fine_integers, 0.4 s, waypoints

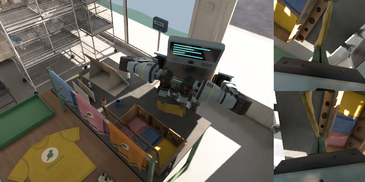R 404 -75 239, 8 2 -100, 99 15 8, 2. L 383 54 240, 0 0 -100, -99 -16 0, 2. Base. Camera 1262 180 1242, -62 -33 -72, -47 88 0
40369,-7547,23891,20181,23405,1030,210,38340,5400,24038,23879,-20395,17,222,0,0,0

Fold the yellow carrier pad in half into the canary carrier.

46759,-5173,23863,17235,24743,2317,0,42013,7165,24026,25897,-17727,-6,0,-2,11,1
